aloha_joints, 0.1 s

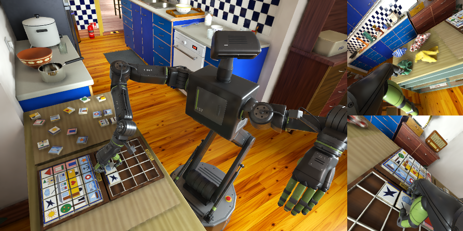R joints 105 36 -122 103 57 -64 96, 549 -182 31, -1 -1 -100, 96 -29 -1, 27, tips 16 19 107, 16 76 108, 6 45 63, -10 43 56, -21 42 51. L joints 51 108 -15 115 106 -83 19, 327 431 310, 0 0 -100, -100 0 0, 96, tips 15 12 123, 21 -106 124, 4 -106 125, -13 -107 122, -28 -104 102. Torso joints 330. Base. Camera 797 399 813, -59 -52 -62, -68 73 4
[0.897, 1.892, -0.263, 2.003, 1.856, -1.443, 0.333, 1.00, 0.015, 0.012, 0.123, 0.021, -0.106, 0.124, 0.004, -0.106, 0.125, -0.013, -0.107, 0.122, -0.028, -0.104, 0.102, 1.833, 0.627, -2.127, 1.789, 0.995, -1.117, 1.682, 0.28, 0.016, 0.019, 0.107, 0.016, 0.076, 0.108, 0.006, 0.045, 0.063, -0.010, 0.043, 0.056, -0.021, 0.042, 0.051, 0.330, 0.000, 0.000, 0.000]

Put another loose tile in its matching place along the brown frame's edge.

[0.900, 1.893, -0.267, 2.005, 1.856, -1.441, 0.333, 1.00, 0.015, 0.012, 0.123, 0.021, -0.106, 0.124, 0.004, -0.106, 0.125, -0.013, -0.107, 0.122, -0.028, -0.104, 0.102, 1.829, 0.616, -2.148, 1.783, 0.984, -1.099, 1.700, 0.12, 0.016, 0.031, 0.103, 0.018, 0.064, 0.103, 0.006, 0.045, 0.063, -0.010, 0.042, 0.057, -0.021, 0.042, 0.051, 0.330, 0.000, 0.000, 0.000]
